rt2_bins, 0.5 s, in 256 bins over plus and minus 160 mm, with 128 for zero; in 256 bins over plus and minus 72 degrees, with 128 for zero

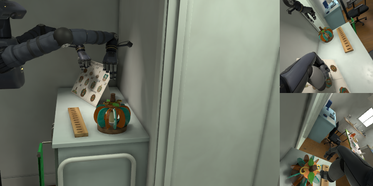R 611 -282 1252, 0 0 -100, -26 -97 0, 42, tips 14 18 124, 24 75 125, 6 75 125, -10 41 63, -22 40 58. L 499 221 1181, 0 0 -100, -34 94 0, 0, tips 21 -44 80, 17 -48 125, 6 -43 74, -10 -40 66, -22 -39 59. Base. Camera 306 -1689 1592, 30 91 -28, 95 -30 5

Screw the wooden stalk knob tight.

0 128 128 134 128 128 128 144 129 128 128 128 128 128 128 128 128 128 127 130 128 128 128 128 128 128 128 128 128 255 128 128 128 128 128 128 128 128 128 128 128 128 128 128 128 128 128 128
